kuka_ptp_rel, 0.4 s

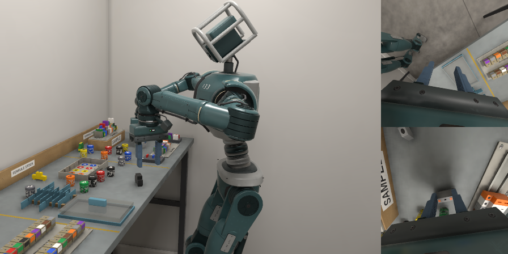R joints 99 80 -120 99 -91 69 -80, 392 -458 921, 0 2 -100, -99 -14 0, 35. L joints 127 87 -117 125 -83 98 -26, 327 370 1080, -1 0 -100, 90 43 -1, 50. Torso joints 460. Base. Camera 298 1497 1457, -8 -97 -23, -100 8 4

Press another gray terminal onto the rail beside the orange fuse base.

R: PTP_REL {A1 5.12, A2 6.26, A3 4.87, A4 6.32, A5 -0.32, A6 10.11, A7 3.04}
R: GRIP(21.8)
L: PTP_REL {A1 0.04, A2 0.08, A3 0.04, A4 0.11, A5 0.00, A6 0.07, A7 0.04}
